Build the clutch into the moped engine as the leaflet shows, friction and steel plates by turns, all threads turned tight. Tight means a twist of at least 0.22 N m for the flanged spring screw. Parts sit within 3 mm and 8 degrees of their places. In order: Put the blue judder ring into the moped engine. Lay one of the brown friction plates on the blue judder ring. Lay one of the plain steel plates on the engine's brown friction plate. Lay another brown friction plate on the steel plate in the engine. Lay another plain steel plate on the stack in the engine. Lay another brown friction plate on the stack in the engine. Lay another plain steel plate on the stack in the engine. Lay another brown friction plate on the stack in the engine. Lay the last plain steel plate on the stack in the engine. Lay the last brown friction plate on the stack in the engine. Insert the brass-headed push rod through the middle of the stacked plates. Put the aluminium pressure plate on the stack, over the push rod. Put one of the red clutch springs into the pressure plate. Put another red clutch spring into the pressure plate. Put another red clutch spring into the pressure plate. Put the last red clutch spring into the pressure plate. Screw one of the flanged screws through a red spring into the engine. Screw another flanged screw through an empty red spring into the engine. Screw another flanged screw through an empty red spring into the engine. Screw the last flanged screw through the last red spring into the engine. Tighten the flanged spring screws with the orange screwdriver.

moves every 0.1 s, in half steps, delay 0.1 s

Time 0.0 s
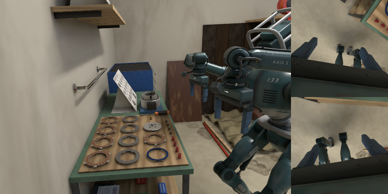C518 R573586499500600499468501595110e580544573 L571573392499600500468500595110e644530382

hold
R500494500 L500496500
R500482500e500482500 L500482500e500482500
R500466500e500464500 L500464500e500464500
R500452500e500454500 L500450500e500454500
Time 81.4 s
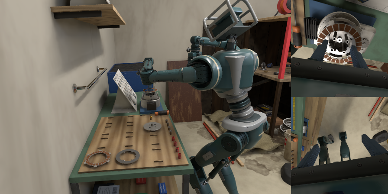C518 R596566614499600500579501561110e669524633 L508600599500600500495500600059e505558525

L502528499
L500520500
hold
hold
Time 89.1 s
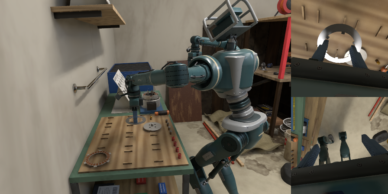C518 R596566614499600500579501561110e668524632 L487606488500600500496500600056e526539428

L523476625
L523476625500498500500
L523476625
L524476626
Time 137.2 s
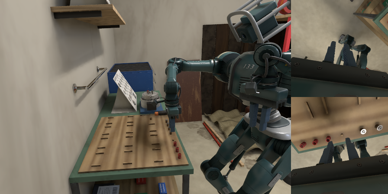C518 R533616464500600500496500600032e547546536 L587571380500600500456500590021e645547345

R505524471
R502512487
hold
hold
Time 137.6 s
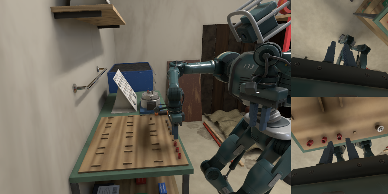C518 R534620456500600501495499600032e548549528 L587571380500600500456500590021e645547345

hold
hold
hold
R499500503
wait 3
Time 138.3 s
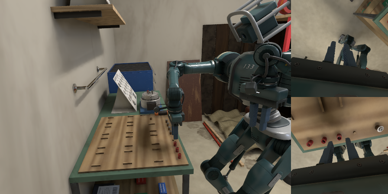C518 R534620456500600500495500600032e548549528 L587571380500600500456500590021e645547345

R500522500
R500544500
R502546499
R499532498
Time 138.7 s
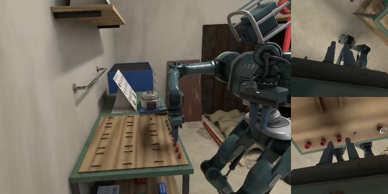C518 R534624456500600500495500600032e548551528 L587571380500600500456500590021e645547345

R500518500
hold
hold
hold
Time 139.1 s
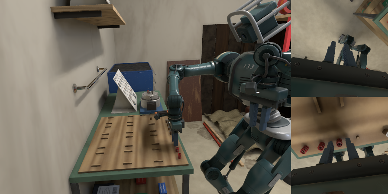C518 R534629456500600500495500600032e548554527 L587571380500600500456500590021e645547345

R500498500500500500478
hold
R500500500
hold
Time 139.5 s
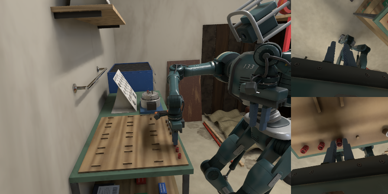C518 R534629456500600500495500600015e548554527 L587571380500600500456500590021e645547345

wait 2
R500492500500502500494
R500478500500500500504
R498458501
R497442507500500500500
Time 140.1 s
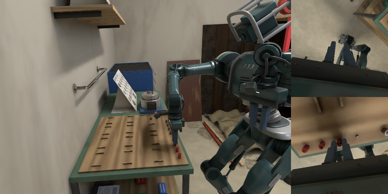C518 R534627456500600500495500600015e548553527 L587571380500600500456500590021e645547345

R493432528
R487426560500502500500
R480434590500504500500
R475452612499508498500
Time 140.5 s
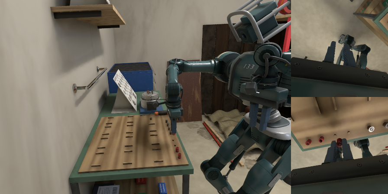C518 R533613462500600500496500600015e547545535 L587571380500600500456500590021e645547345

R473468627501510497500
R470472631502510499500e528482610
R472474630502508499500e536480605
R472474630502510499500
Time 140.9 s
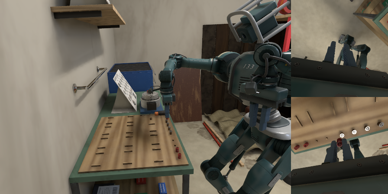C518 R526603491500600500503500600015e554539565 L587571380500600500456500590021e645547345

R470474631502510499500
R470472631501510502500
R472472630501510502500
R471472628500508500500
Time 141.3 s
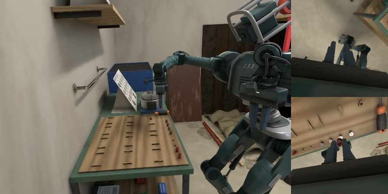C518 R521598516500600500510500600015e562539580 L587571380500600500456500590021e645547345

R469476629502508499500
R470480631502510499500e549502549
R470484631500510500500e544502541
R470490631500510500500e540504534
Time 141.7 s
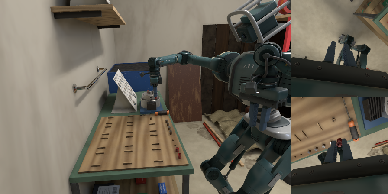C518 R515593544500600500516500599015e573540592 L587571380500600500456500590021e645547345

R471496633503510501500e529504524
R469498632503510501500
R472500626500508500500
R475502616
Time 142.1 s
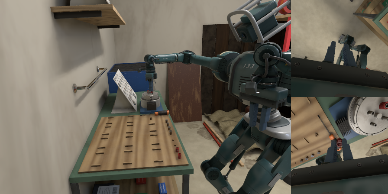C518 R509591572500600500523500597015e579541598 L587571380500600500456500590021e645546345

R478506594
R483512564
R490514537
R495508515
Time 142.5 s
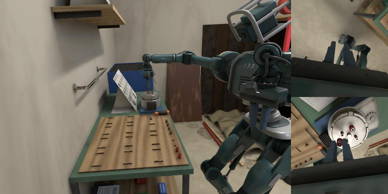C518 R504593593501600499525501597015e579542598 L587571380500600500456500590021e645546345

hold
hold
hold
hold
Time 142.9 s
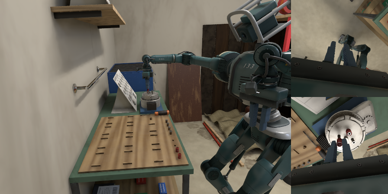C518 R504594595500600500525500597015e579543598 L587571380500600500456500590021e645546345

R500500500
R500504500
R500508500
R500512500
R500512500
R500510500
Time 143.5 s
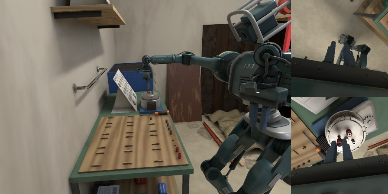C518 R504595595500600500525500597015e579543598 L587571380500600500456500590021e645546345

R500500500
hold
hold
hold
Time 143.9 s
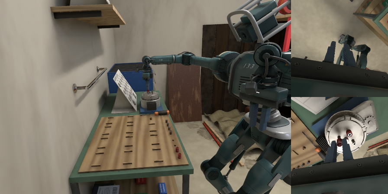C518 R504596595500600500525500597015e579543598 L587571380500600500456500590021e645546345

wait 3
R499500498
R500502496
hold
R503504501
hold
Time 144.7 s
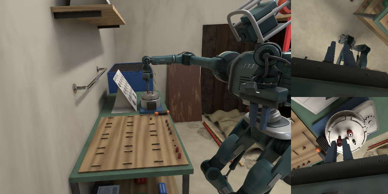C518 R504596594500600500525500597015e579543598 L587571380500600500456500590021e645546345

R501504502
R499502503
R498502501
R497502499
